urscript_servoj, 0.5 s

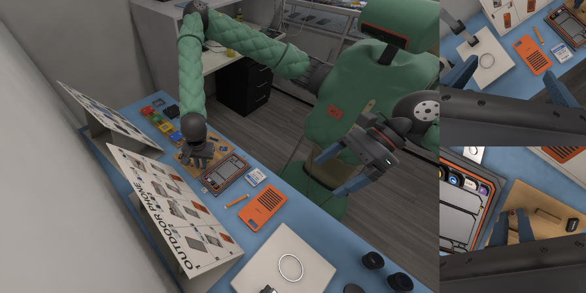R joints -52 132 47 115 108 -69 13, 695 -259 847, 0 0 -100, 67 -75 -1, 16. L joints 103 53 -69 142 -101 85 -139, 553 114 1067, 62 -27 -73, -65 -70 -30, 110. Torso joints 460. Base. Camera 914 156 1483, -40 -52 -75, -77 64 -4
servoj([-0.9008, 2.3116, 0.8214, 2.0131, 1.8897, -1.1978, 0.2260]) # right
rq_move(218) # right
servoj([1.7956, 0.9331, -1.2121, 2.4797, -1.7543, 1.4903, -2.4265]) # left
rq_move(0) # left
set_torso([0.460])
set_base([0.000, 0.000, 0.0000])

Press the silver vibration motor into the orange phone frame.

servoj([-0.9038, 2.3155, 0.8132, 2.0180, 1.8720, -1.1883, 0.2365]) # right
set_base([0.000, 0.000, 0.0001])
